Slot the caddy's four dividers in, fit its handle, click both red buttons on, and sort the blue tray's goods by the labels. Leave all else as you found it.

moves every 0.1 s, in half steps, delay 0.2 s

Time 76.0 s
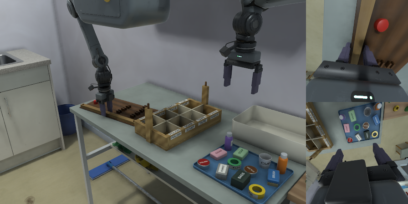C524 R569583465500600500567500426094e596500400 L429663587500600500559500581040e406521600

hold
hold
hold
hold
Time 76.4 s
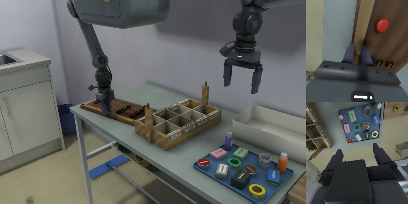C524 R569583465500600500567500426094e596500400 L429663587500600500559500581023e406522600

hold
hold
hold
L500484500
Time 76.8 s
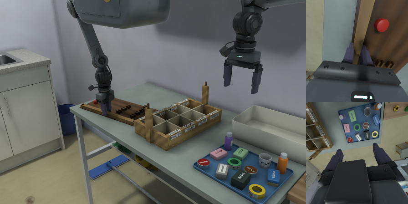C524 R569583465500600500567500426094e596500400 L429663587500600500559500581023e406522600

L500466500
L499440503
L502416499500502500500
L519406493500512500500
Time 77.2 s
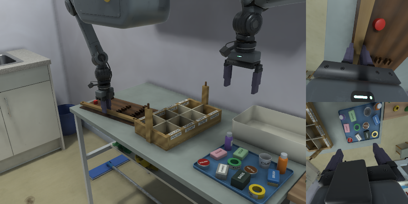C524 R569583465500600500567500426094e596500400 L429655587500600500559500581023e401516600

L541412483500522500500
L564426472500536500500
L581438466500546500500
L587446464500550500500
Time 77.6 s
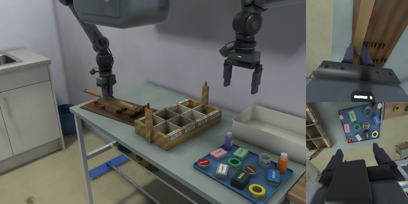C524 R569583465500600500567500426094e596500400 L437636584500600500571500570023e394505599

L587448464498550501500e551510525
L587448464498550501500
L588446466500550500500
L586448462500548500500
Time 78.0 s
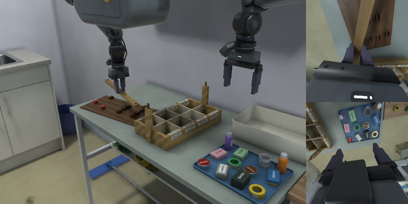C524 R569583465500600500567500426094e596500400 L456624576500600500592500538023e404507604

L587450464500548500500
L590454462500550500500e610510523
L592462461501550502500
L596470459501550502500
